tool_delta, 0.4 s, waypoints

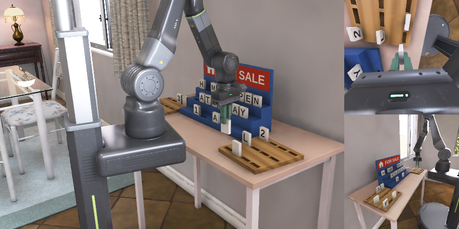R 182 487 1312, 0 100 0, -78 0 -62, 11. Base. Camera 1391, -2 33 94, 100 5 0

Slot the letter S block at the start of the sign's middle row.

R405457477500500420489 B500500500
